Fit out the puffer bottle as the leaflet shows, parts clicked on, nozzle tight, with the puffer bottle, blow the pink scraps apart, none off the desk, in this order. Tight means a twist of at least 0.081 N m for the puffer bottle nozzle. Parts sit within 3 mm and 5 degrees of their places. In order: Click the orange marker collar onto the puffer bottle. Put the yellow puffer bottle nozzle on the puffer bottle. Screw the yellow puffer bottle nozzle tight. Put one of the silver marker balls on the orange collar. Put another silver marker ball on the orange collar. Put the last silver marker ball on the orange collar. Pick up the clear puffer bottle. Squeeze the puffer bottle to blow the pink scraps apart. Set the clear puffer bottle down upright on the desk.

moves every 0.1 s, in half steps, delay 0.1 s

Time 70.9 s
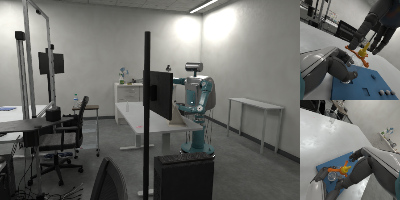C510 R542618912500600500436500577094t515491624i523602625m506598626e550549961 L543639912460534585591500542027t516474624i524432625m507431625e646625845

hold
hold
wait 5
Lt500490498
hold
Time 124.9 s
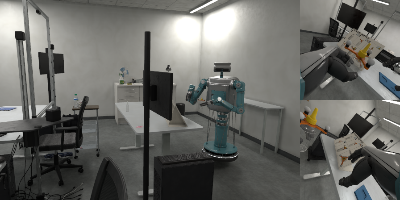C510 R621608898483594471452467419070t515504624i524589626m506589625e651622980 L656616873412534533535499594029t515476624i524433625m506431625e772632872

B512522496
B513525496
B515528495
B516531495
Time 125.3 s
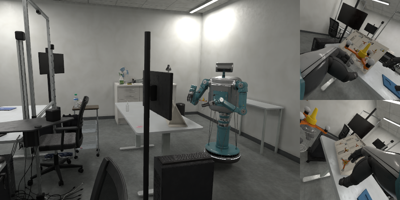C510 R624608888483594471451467419070t515504624i524589626m506589625e655622970 L658616862413534534536499593029t515476624i524433625m506431625e774632860

B518533494
B519536494
B521538493
B522541493
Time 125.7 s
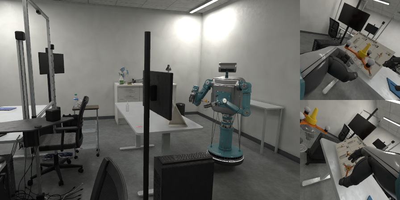C510 R628608873482594472450467420070t515504624i524589626m506589625e660622954 L662616846413534536538499592029t515476624i524433625m506431625e778632842

B523543492
L500500500 B524545492
B525547492
B527549491
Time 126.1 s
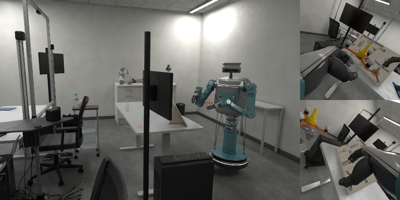C510 R632608854482594472448467422070t515504624i524589626m506589625e667622935 L665616827414534538540499592029t515476624i524433625m506431625e781632820

B528551491
B529553491
B529555490
B530557489
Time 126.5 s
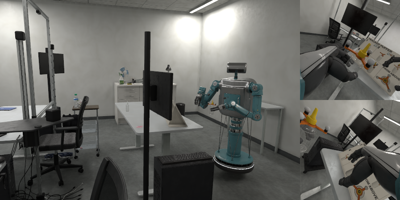C510 R637608832481594473445467423070t515504624i524589626m506589625e674622911 L669616803415534541543499590029t515476624i524433625m506431625e785632793

B531558490
B532559490
B533560489
B534562489
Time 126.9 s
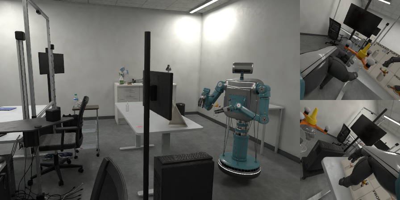C510 R641608807480594473443467425070t515504624i524589626m506589625e681622885 L673616777417534543546499589029t515476624i524433625m506431625e788632763

B534563489
B534564489
B535564488
B535565488
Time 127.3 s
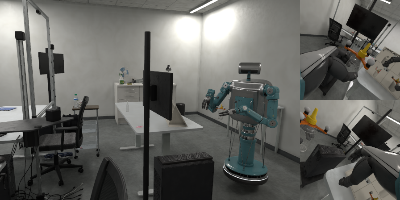C510 R645608779479594474440467427070t515504624i524589626m506589625e688622856 L676616749418534546549499587029t515476624i524433625m506431625e790632731

B535565489
B536566489
B536566488
B536566488
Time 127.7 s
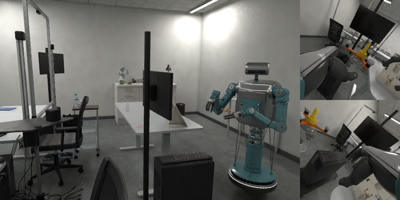C510 R648608751478594475438467429070t515504624i524589626m506589625e693622826 L677616720420534549552499585029t515476624i524433625m506431625e791632697

B536566488
B536566488
B535566488
B535565489
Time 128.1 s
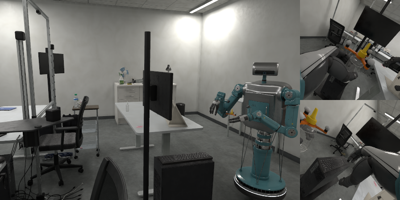C510 R650608723477594476435467432070t515504624i524589626m506589625e698622796 L678616690422534552555499583029t515476624i524433625m506431625e791632664

B535565489
B535564489
B534563488
B534563489
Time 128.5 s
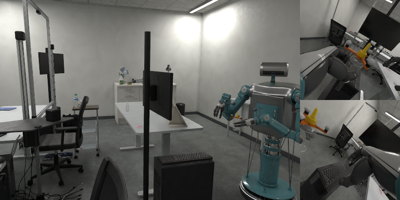C510 R651608695476594476433467434070t515504624i524589626m506589625e702622767 L678616661424534555558499581029t515476624i524433625m506431625e790632631

B533562489
B533560489
B532559489
B531557490
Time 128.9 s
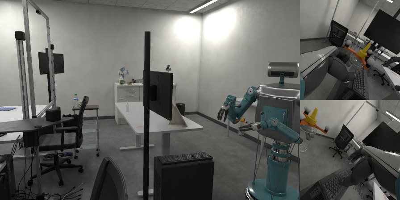C510 R651608669476594477431467436070t515504624i524589626m506589625e704622739 L677616634426534557561499579029t515476624i524433625m506431625e788632600

B530556490
B529554491
B528553491
B527551491
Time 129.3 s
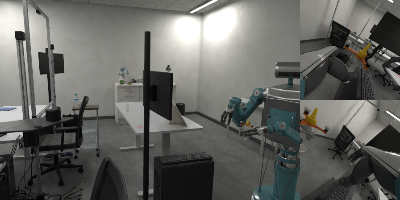C510 R650608645475594478429467438070t515504624i524589626m506589625e705622714 L675616610427534560563499578029t515476624i524433625m506431625e785632573

B527549491
B526547492
B524544492
B522542492
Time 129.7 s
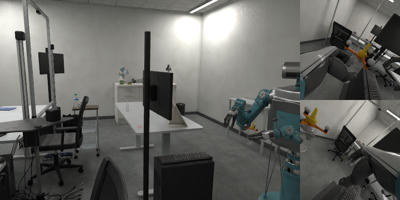C510 R649608625474594479427467440070t515504624i524589626m506589625e706622692 L673616589429534561565499576029t515476624i524433625m506431625e782632549

B521540493
B520538493
Lt498491498i500502500m500505499 B519535494
B518533494
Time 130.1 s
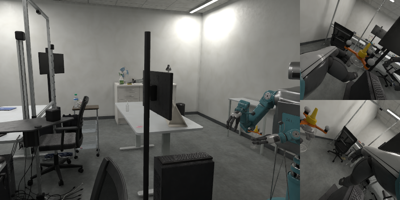C510 R648608608474594479426467442070t515504624i524589626m506589625e706622675 L671616572430534563567499574029t515475624i524432625m506431625e779632530

B516530495
B514527495
B513525496
Lt501492498 B512522496
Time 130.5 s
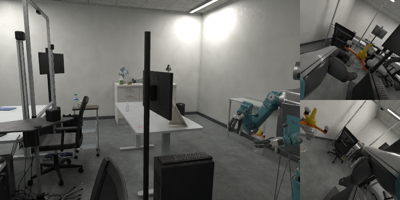C510 R647608597474594480425467443070t515504624i524589626m506589625e706622662 L669616560431534564568499573029t513475624i524432625m506430626e777632516

B510519497
B509516497
B507513497
B505510498
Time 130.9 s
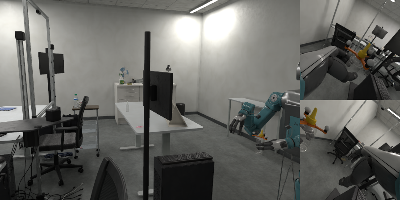C510 R646608589473594480425467443070t515504624i524589626m506589625e705622654 L668616553432534565569499573030t514476624i524432625m506430626e775632508

B504507499
B503505499
hold
hold
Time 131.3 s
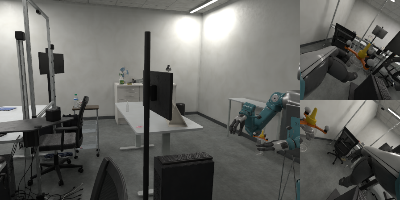C510 R645608587473594480424467444070t515504624i524589626m506589625e705622652 L668616550432534565569499573030t514476624i524432625m506430626e774632505

hold
hold
hold
hold
R500494500e500492503 L500494500t502491499m500506498
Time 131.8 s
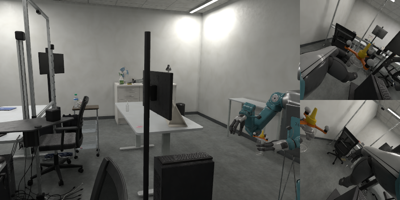C510 R645608587473594480424467444070t515504624i524589626m506589625e705622652 L668616551432534565569499573030t514476624i524432625m506430626e774632505

R500484500e499480508 L500484500e500484500
R501474502e499468511 L500474500e500474500
R501466502e500460510 L501466502e502466499
R502458499e502454509 L500458500e502458499
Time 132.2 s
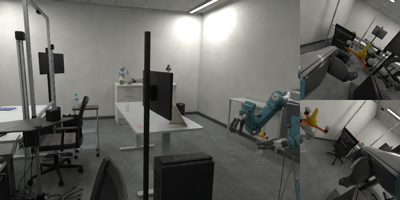C510 R645604588473594480424467444070t515504624i524589626m506589625e705616653 L668612551432534565569499573030t516476624i524432625m506430625e774627505

R502450499e498448507 L502450499e500454500
R500446500e495446507 L502446499e498454501
R500448500e497448505 L500450500498500501500e500454500
R500454500498500501500e504452505 L500456500e502454499
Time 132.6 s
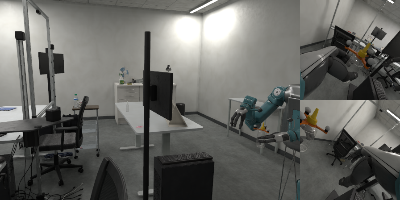C510 R645593587473594480424467444070t515504624i524589626m506589625e704605655 L668601551432534565569499573029t516476624i524432625m506430625e774617505

R500458500e507454505 L500458500500500500500e502454499
R500458500e504452505 L500456500e500454500
R500456500e501452504 L500456500e500454500
R500458500e503454503 L500458500e503456500
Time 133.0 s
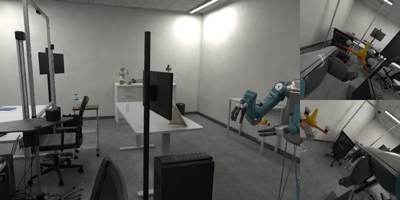C510 R646584587473594479425466444070t515504624i524589626m506589625e705595656 L668592551432534565569499573029t516476624i524432625m506430625e774607505

R500462500e505454503 L500460500t499492498e503456500
R500460500e503454503 L500458500e502454499
R500458500e503454503 L500460500e502454499
R500456500e501452502 L500458500e502454499
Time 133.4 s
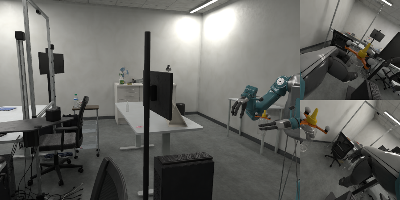C510 R645575587473594479425466444070t515504624i524589626m506589625e706586656 L668583551432534565569500573030t515476624i524432625m506430625e774598505

R500458500e503452503 L500458500e503454500
R500458500e503452503 L500456500e501454502
R500460500e503454503 L500460500e503456500
R500460500e501454502 L500460500e502456499
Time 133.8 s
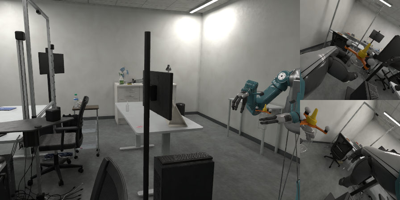C510 R645566587473594479425466444070t515504624i524589626m506589625e706576657 L668574551432534565569499573030t515476624i524432625m506430625e775589505

R500460500e501454502 L500460500e502456499
R500458500e501454502 L500458500e501456502
R500460500e501454502 L500460500e501456502
R500460500e501454502 L500460500e501456502
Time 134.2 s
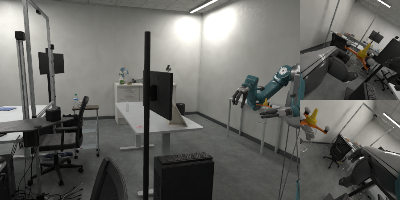C510 R645558587473594479425466444070t515504624i524589626m506589625e707566657 L668565551432534565569499573030t515476624i524432625m506430625e775579505

R500460500502500499500e501454502 L500460500e502456499
R500458500e500452503 L500458500e500454500
R498458501e501452504 L500456500e500454500
R498462501e504454507 L500460500e501456502
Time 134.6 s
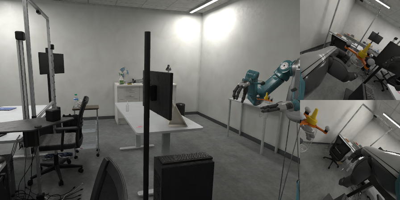C510 R645549587473594480424467444070t515504624i524589626m506589625e707556658 L668557551432534565569499573030t515476624i524432625m506430625e775570505

R500468500e506458508 L500470500e506458501
R500478500e508466506 L500480500e506466501
R500488500e504480505 L500488500e503480500
Re500492503 L500496500502500499500
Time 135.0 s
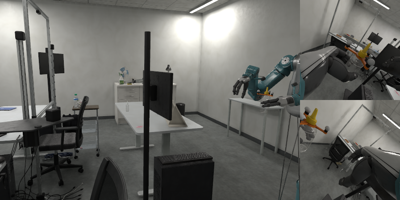C510 R645543587473594480424467444070t515504624i524589626m506589625e708549659 L668551551432534565569500573030t515476624i524432625m506430625e776563505

hold
hold
hold
hold
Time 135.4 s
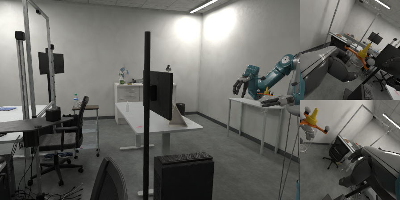C510 R645543587473594480424467444070t515504624i524589626m506589625e708549660 L668551551432534565569499573030t515476624i524432625m506430625e776563505

B502499501
B507499503
B513498506
B519497509
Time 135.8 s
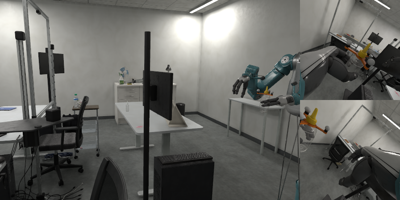C510 R643543586473594480425467443070t515504624i524589626m506589625e704549658 L666551549431534564568499573030t515476624i524432625m506430625e774563504

B524497511
B529496513
R499500498 B534495515
B539495518
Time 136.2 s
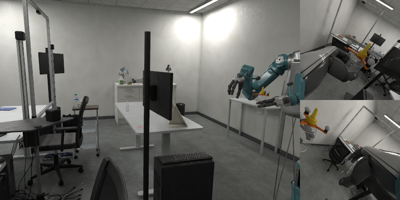C510 R630543577474594479427467440070t515504624i524589626m506589625e689549652 L655551542429534562565499576030t515476624i524432625m506430625e765563501

B543495520
B547494522
Lt501491498 B551493524
B555493526
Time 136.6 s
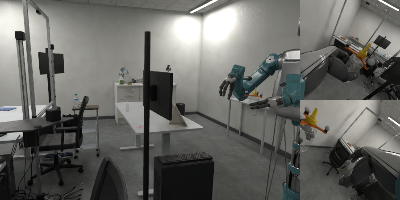C510 R611543562476594477431467435070t515504624i524589626m506589625e664549641 L637551528425534557560499580030t515476624i524432625m506430625e750563495

B559492527
B562492528
L499500498 B565492529
B567492531
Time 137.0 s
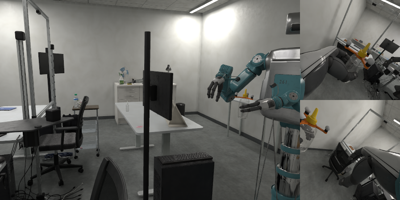C510 R586543540478594475437467430070t515504624i524589626m506589625e633549623 L616551509420534550553499585029t516475624i524432625m506430625e731563486

B569492532
B570492532
B571491533
B572491533
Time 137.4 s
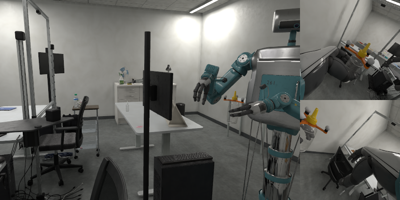C510 R561543513480594473445467424070t515504624i524589626m506589625e599549600 L594551484416534542544499590029t516475624i524432625m506430625e711563473

B573491533
B572492533
B571492533
B570491533
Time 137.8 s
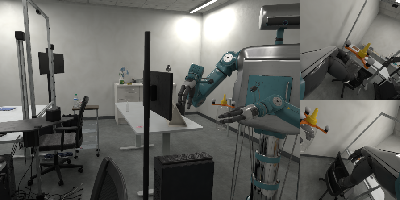C510 R538543482483594471453467418070t515504624i524589626m506589625e567549573 L573551457412534533535499594029t516475624i524432625m506430625e691563458

B569491532
B568492531
B565492530
B562492529
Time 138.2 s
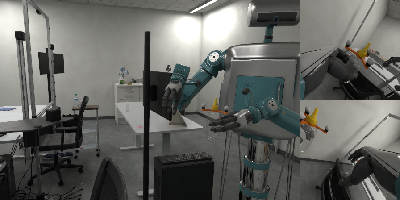C510 R519543451486594470461467414070t515504624i524589626m506589625e540549544 L557551429409534524525499597029t516475624i524432625m506430625e674563442

B559493527
B556493525
B552493524
B548494522
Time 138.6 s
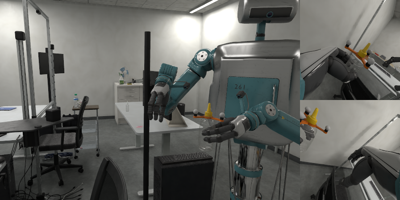C510 R506543424489594469468467411070t515504624i524589626m506589625e519549519 L545551406408534517518499598029t516475624i524432625m506430625e661563427

B544494520
B540494518
B535495516
B529496514
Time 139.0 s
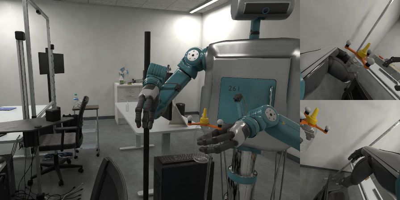C510 R498543404491594468473467410070t515504624i524589626m506589625e505549499 L538551388407534512512499599029t516475624i524432625m506430625e653563416

Lt499492498i499503499 B524497511
B519498509
B514498507
B508498504
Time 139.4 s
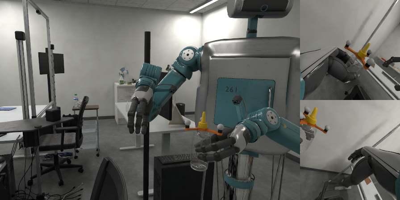C510 R495543394491594468476467409070t515504624i524589626m506589625e499549489 L535551379406534509509499600030t515476624i523432625m506430625e649563411

hold
hold
hold
hold
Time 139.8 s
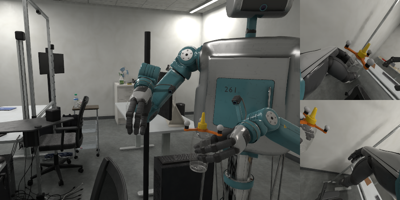C510 R495543394491594468476467409070t515504624i524589626m506589625e499549489 L535551379406534509509499600030t515476624i523432625m506430625e649563411

hold
hold
hold
hold
